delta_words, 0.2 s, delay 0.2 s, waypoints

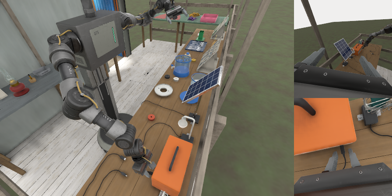R -19 775 268, 32 94 -16, -44 0 -90, 34. L 215 266 1120, 21 19 -96, -94 32 -14, 110. Camera 1635, -3 68 73, 100 4 0

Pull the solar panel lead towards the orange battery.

R left 29 up 22 away 8 tipaway 0 L left 1 away 1
